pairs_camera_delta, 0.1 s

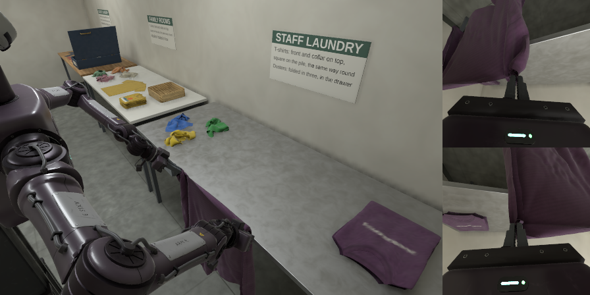R 76 285 825, 43 27 86, -81 -29 50, 3. L -195 100 1134, 73 51 46, -16 -52 84, 4. Base. Camera 1693, -4 -84 -54

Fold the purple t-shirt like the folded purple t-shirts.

R: position x=+1 y=+0 z=+1 rotation rx=-0.1 ry=+0.1 rz=+0.1 grip=-3 | L: position x=+1 y=+0 z=+1 rotation rx=-0.1 ry=-0.2 rz=+0.0 grip=-4 | base forward=+12 left=+0 turn_left=+0.0
